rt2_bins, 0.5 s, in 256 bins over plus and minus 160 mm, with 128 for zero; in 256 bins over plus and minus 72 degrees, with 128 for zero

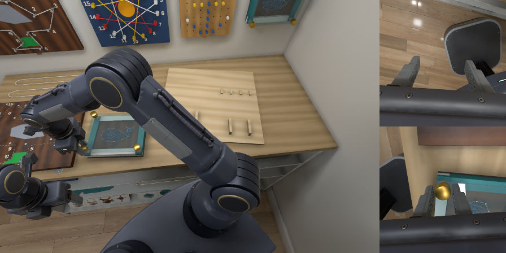R 492 108 71, 0 0 -100, 91 -40 0, 29. L 311 201 121, 0 0 -100, -35 -94 0, 72. Base. Head -36 58. Camera 28 -39 689, 43 -31 -85, -59 -81 0

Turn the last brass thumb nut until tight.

0 128 128 128 128 128 230 187 128 128 128 128 128 128 87 128 128 128 128 128
